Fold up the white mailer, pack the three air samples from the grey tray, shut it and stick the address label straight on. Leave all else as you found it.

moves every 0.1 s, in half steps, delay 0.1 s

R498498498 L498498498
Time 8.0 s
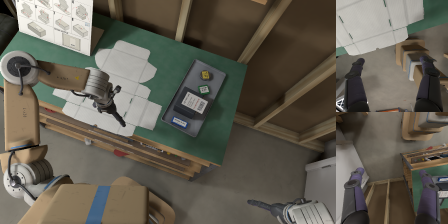C568 R613729250500600500416500554126t500426646i500574647e603642197 L463752344500600500584500446126t500575646i500426647e414661340

R498502498 L498502498e502510502
R498514498e493506507 L498514498e499536506
R498528498e489514509 L498528500e497562508
R498540500e491526511 L496542499e497574510
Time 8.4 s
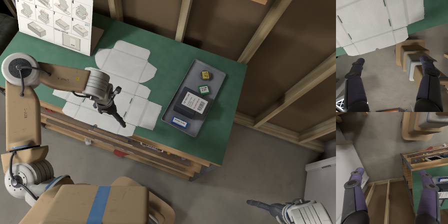C568 R613731249500600500416500554126t500426646i500574647e603643198 L463754344500600500584500446126t500575646i500426647e414664340

R496550498e494534511 L498552498e499578510
R498546498e495534507 L500548498e501570506
R498542498e495538507 L498542498e501564504
R498540498e497540506 L498540498e501560504
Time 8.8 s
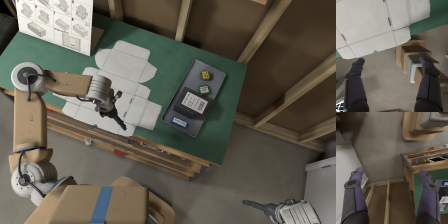C568 R613741250500600500416500554126t500426646i500574647e601649199 L463764344500600500584500446126t500575646i500426647e413679342

R498540498e497538508 L498540498e501554504
R498540498e497536508 L498540498e504546502
R498536498e495534507 L498536498e504540502
R498532498e495534505 L498532498e502538500
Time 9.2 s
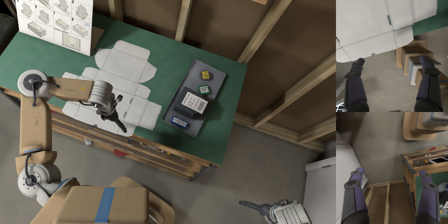C568 R613751250500600500416500554126t500426646i500574647e601657199 L463774344500600500584500446126t500575646i500426647e412691343

R498522498e491528505 L498522498e502532500
L498510498
hold
hold
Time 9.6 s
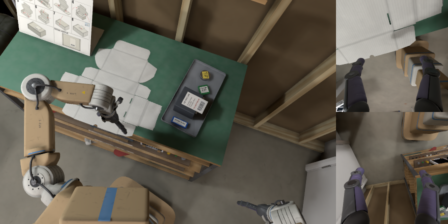C568 R613755250500600500416500554126t500426646i500574647e599663199 L463778344500600500584500446126t500575646i500426647e412697343

hold
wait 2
Rt500495498i500505498
Rt500486492i500515493
Rt500478485i500523486
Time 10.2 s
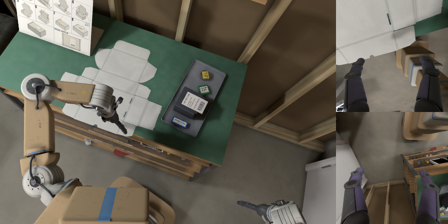C568 R613755250500600500416500554126t500425646i500574647e599663199 L463778344500600500584500446126t500575646i500426647e412697343

Rt500479483i500523484
hold
hold
hold
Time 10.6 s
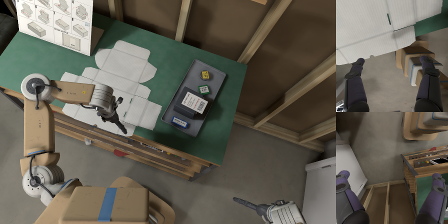C568 R613755250500600500416500554126t500400628i500599631e599663199 L463778344500600500584500446126t500575646i500426647e412697343

hold
hold
Lt500505498i500495498
Lt500514492i500486493
Lt500521485i500477486
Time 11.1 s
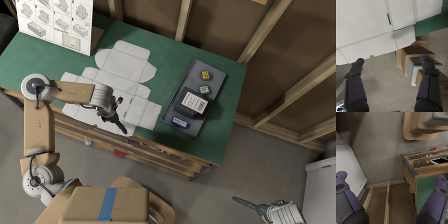C568 R613755250500600500416500554126t500399627i500602629e599663199 L463778344500600500584500446126t500576646i500425646e412697343

Lt500522483i500477484
hold
Lt500506494
hold
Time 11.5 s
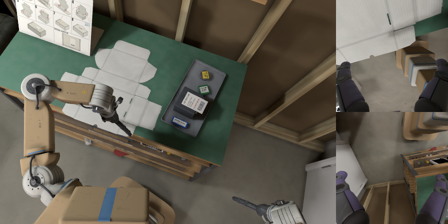C568 R613755250500600500416500554126t500399627i500602629e599663199 L463778344500600500584500446126t500601627i500400630e412697343

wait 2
R501498496
R507500489502504498500
R515502480506508499500e503504478
R522506469510512499500e505506464
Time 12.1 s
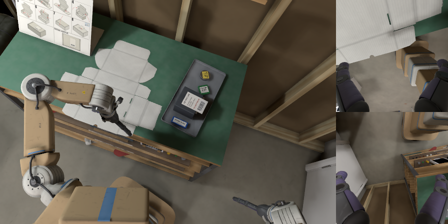C568 R614756249501600501416500554126t500399627i500602629e600663198 L463778344500600500584500446126t500601626i500399629e412697343

R527512461512516502500e508512453
R528522455514518502500e509520443
R524532453516520502500e509530435
R514540453519522507500e509540429
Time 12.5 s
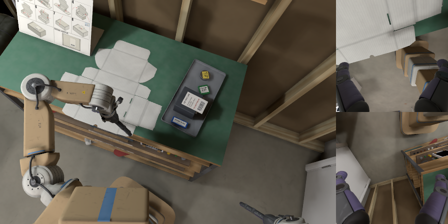C568 R620759242500600509423494563126t500399627i500602629e601666187 L463778344500600500584500446126t500601626i500399629e412697343

R501552458521522509500e512550427
R484564470523522511500e511562429
R464574485526520516500e511578433
R443576507528516520500e511590443
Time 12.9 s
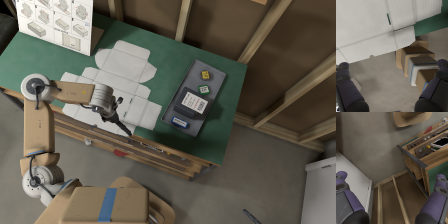C568 R620771234496597525435478573126t500399626i500602629e603677170 L463778344500600500584500446126t500601626i500399629e412697343

R422576526527512524500e514598457
R401572548529510526500e515606476
R383558565529504526500e515608492
R367544577529500528500e515608510
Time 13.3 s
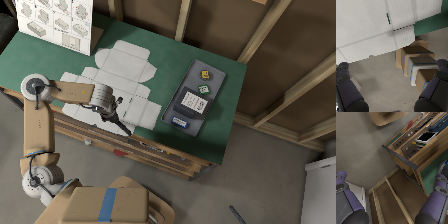C568 R605787240483588545448453571126t500399626i500602629e606697161 L463778344500600500584500446126t500601626i500399629e412697343

R360526581525494525500e517600526
R353512580523490525500e514596544
R354494572521486523500e515576558
R360488556518486520500e512564564
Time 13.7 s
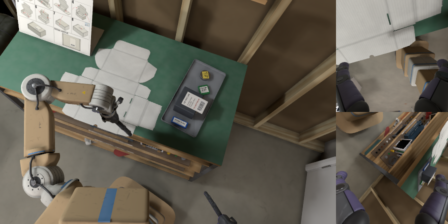C568 R579794255468574559457433560126t500399626i500602629e609719166 L463778344500600500584500446126t500601626i500399629e412697343

R367480543514484516500e511550570
R377478528510482513500e509540572
R395480515509482511500e507526568
R411482505507484507500e506516563
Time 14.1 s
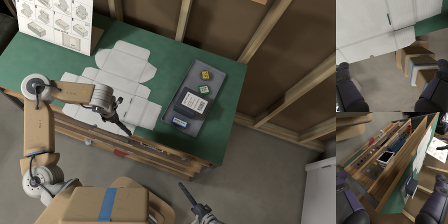C568 R546790268450561562461420546126t500399626i500602629e611730180 L463778344500600500584500446126t500601626i500399629e412697343

R428484499503486504500e505510555
R446488495502488502500e502506545
R462490495502490502500e502500533
R476494495e501500520
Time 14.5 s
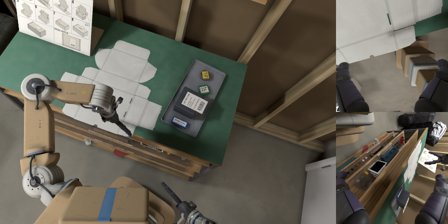C568 R531788269442557558460418540126t500399626i500602629e612733192 L463778344500600500584500446126t500601626i500399629e412697343

hold
R496498498
hold
hold
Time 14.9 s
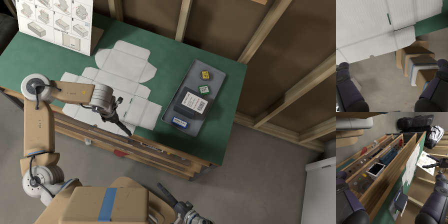C568 R526787268439556557459417538126t500399626i500602629e612733195 L463778344500600500584500446126t500601626i500399629e412697343

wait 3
R499496496
hold
hold
Rt500501501i500499501 L502498498500496500500
Rt500512510i500487508 L521496497499474496500e514484500
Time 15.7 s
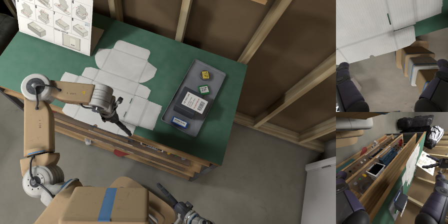C568 R526787268439556556459417538126t500399626i500602629e612733194 L463778344500600500584500446126t500601626i500399629e412697343

Rt500512510 L541494495495450491500e525468497
Rt500513510i500488507 L557492493493430489500e533462496
Rt500512509i500490507 L567490495492418487500e535470496
Rt500511507i500488508 L569488493492414487500e532490500
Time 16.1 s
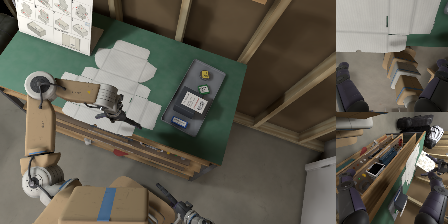C568 R526787268439556556459417538126t500413638i500589637e612733194 L473777343506600497599493485126t500601626i500399629e417692342

Rt500511507i500488508 L571490493492412487500e532508504
Rt500510504i500487506 L571490493492412485500e532514504
Rt500508502i500487503 L569490493494412485500e536512503
Rt500506500i500488501 L571490493492412485500e540510501
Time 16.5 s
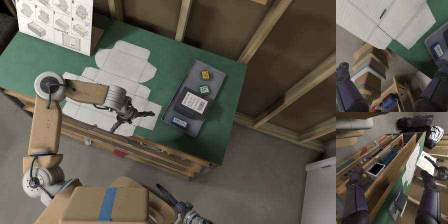C568 R526787268439556556459417538126t500427646i500574646e612733194 L489776343517598499586485548126t500601626i500399629e424691343

Rt500504500i500488500 L572490491492412485500
Rt500504500i500488500 L570492491492414487500
Rt500510500i500488500 L572492491492412487500
Rt500510500i500488500 L572492491492412487500
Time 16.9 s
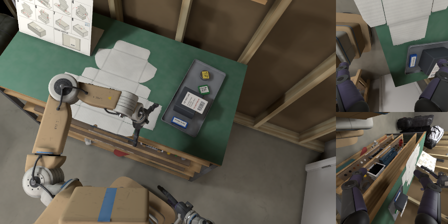C568 R526787268439556556459417538108t500434646i500558647e612733194 L505774341525597507537483591126t500601626i500399629e435693342

Rt500509500i500488500 L571490493494412485500
Rt500507500i500488500 L569490493494414485500e580496472
Rt500507500i500488500 L572490491492412485500e586482461
Rt500508500i500488500 L574490491492412487500e591480449
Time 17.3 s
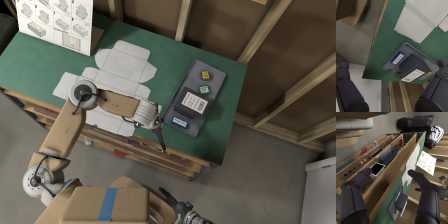C568 R526787268439556556459417538081t500446646i500543647e612733194 L521773341526595519471489595126t500601626i500399629e450694338

Rt500509500i500495500 L569490493494416487500e590490443
Rt500509500i500495500 L561490494494422487500e583488438
Rt500509500 L549492494495436489500e566488440
Rt500509500 L527492497499462492500e539490461
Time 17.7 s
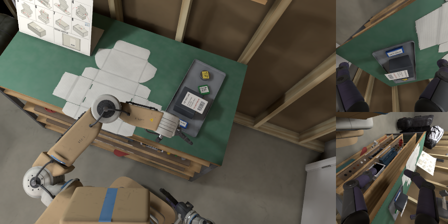C568 R527787267439556556459417538062t500457646i500535647e612733194 L536771339519594527422498563126t500601626i500399629e469691326

Rt500503499i500494499 L506496499501488496500
Rt500512498i500480495
Rt500504499i500495499
Rt500502500i500506501
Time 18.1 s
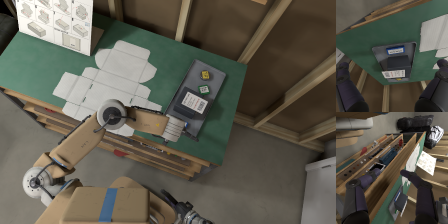C568 R526787268439556556459417538039t500468645i500523644e612733195 L538771339519594529416500554126t500601626i500399629e474689322

Rt500498501
L496496498
L494494497
hold
